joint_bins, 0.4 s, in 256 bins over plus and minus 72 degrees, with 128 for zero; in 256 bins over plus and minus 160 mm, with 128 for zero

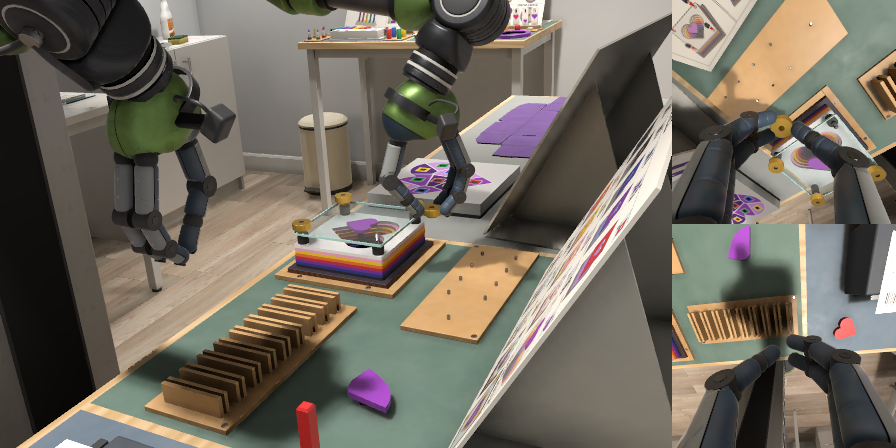R joints 5 -9 106 40 -98 91, 407 -176 172, 0 0 -100, -1 -100 0, 7, tips 0 -13 145, 12 11 146, -12 11 146. L joints -3 16 66 26 -108 46, 507 158 100, 4 4 -100, -75 -65 -6, 15, tips 0 16 144, 12 -16 146, -12 -16 146. Torso joints 827. Base. Camera 850 -637 414, -48 80 -36, 87 49 -8

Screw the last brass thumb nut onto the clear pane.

128 128 128 128 128 128 14 128 128 128 128 128 128 128 128 128 125 106 155 138 175 203 1 128 128 128 128 128 128 128 128 128 128 128 128 128
